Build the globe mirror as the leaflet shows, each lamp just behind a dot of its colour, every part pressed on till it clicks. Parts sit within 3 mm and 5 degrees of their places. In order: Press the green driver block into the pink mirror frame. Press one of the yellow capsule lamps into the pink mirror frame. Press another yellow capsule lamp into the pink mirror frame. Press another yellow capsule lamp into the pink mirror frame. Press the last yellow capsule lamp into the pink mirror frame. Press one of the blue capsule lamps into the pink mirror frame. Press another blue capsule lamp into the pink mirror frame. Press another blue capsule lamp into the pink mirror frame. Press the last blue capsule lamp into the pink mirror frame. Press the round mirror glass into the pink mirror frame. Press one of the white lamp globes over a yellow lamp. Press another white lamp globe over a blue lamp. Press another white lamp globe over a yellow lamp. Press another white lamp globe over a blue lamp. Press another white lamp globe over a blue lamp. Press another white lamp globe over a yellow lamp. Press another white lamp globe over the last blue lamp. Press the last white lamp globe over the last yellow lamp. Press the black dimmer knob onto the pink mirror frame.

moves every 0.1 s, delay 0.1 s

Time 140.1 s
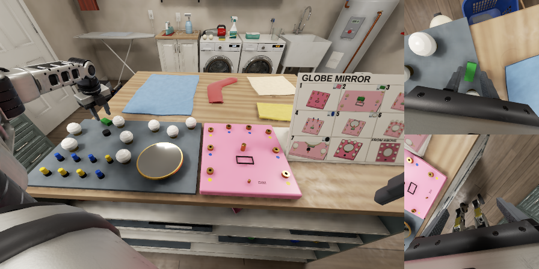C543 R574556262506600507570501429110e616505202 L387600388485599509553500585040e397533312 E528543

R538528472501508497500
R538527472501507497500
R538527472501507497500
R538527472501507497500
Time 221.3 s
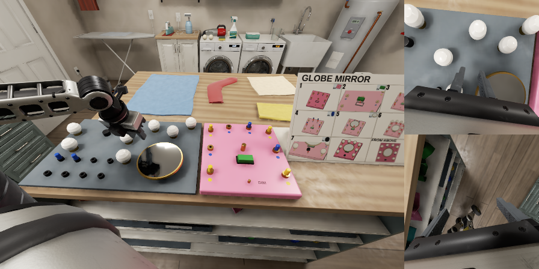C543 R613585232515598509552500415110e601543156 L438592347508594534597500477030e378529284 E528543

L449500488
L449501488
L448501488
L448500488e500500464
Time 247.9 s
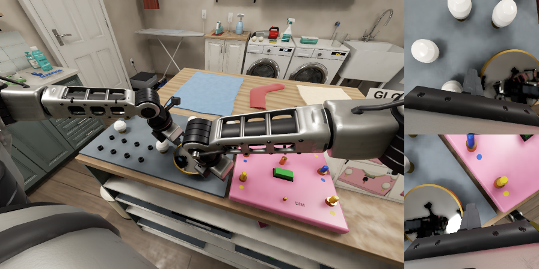C543 R508602317523594525573500431000e558526278 L475602348523594525573500431000e396536311 E528543

R494500506 L506500495
R494500506 L507500494
R493500506 L508500493499501499500
hold
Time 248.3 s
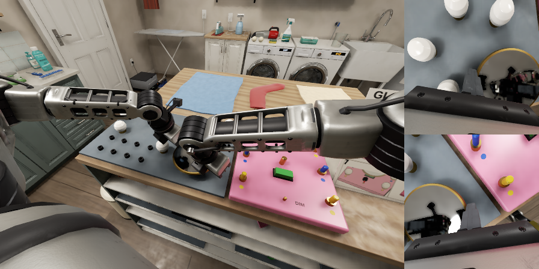C543 R507603319525594523572498431000e555527279 L476603347522594526574502432000e397536312 E528543

hold
R494490504 L508491493
R496480504502499502500 L510481493
R503469504 L517471493e507493507
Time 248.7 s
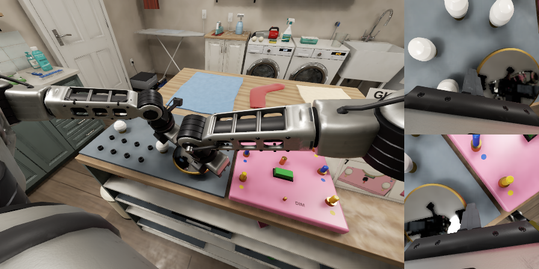C543 R507600319525594523572497431000e556524278 L477600347522594526574502433000e397535311 E528543

R512465503 L526467492e513492513
R522471502 L537472491e522494520
R531480501 L545481491
R535488501 L549490491
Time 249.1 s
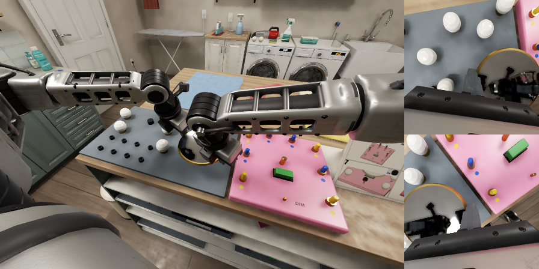C543 R517588318526594523572498431000e567517275 L487588346521594526574502433000e406533319 E528543

R537494501 L551496490
R538497502 L552499490
R538498502 L552499490
R538498501 L552499490e544501515
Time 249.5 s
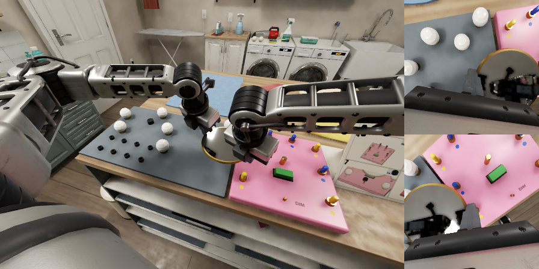C543 R533587317526594523572498431000e579515269 L503586345521594526574502433000e420534326 E528543

R538497501 L551499490e546499512
R538497501 L551499490e546500509
R538498501 L551499490e545500506
R538498501e523496477 L552498490
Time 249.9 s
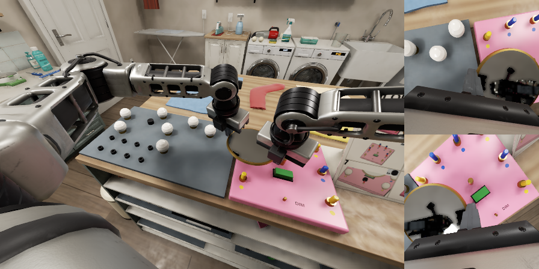C543 R553587316525594523572498431000e593515260 L523586344521594526574502433000e439534332 E528543

R537497501e522498477 L551499490
R534497502e519501479 L547499490
R529499502 L542500490
R519500503 L533500490
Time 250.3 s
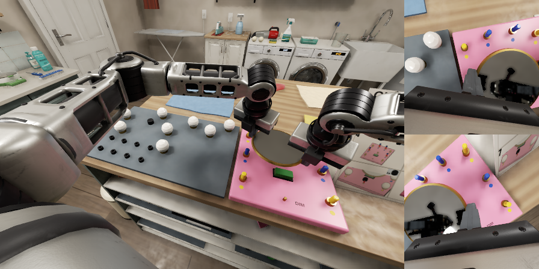C543 R571587314525594523572498430000e603515249 L541587342521594526574502433000e458534332 E528543

R509501503 L523501491
R501500504 L515501492
R496498504
hold
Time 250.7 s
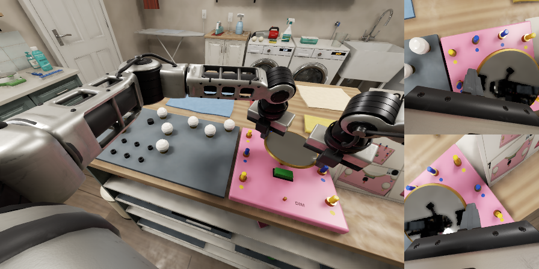C543 R580588314525594523572498430000e607516245 L550587342521594526574502432000e466534330 E528543

hold
R493500504 L507501492
R493503504 L507503491
R493504503 L506505491
